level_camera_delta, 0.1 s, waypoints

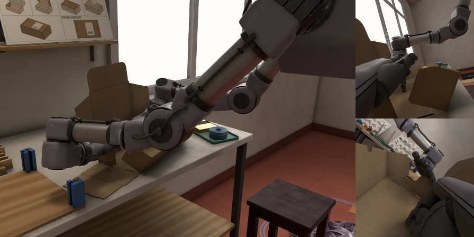R -120 458 1081, -23 89 -39, -45 -45 -77, 0, tips 21 44 81, 20 47 125, 5 43 74, -11 40 66, -27 37 60. L -146 438 918, 58 74 33, -24 54 -80, 30, tips 55 -104 74, 30 -143 97, 5 -153 102, -20 -145 98, -44 -123 84. Base. Camera 472, 1 31 95, 100 -3 0

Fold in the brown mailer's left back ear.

R509518506503501498500t501500500i498472482m500500500r500500500l500500500 L505507501496499495499t500500500i500500500m500500501r500500500l500502503 B500500500
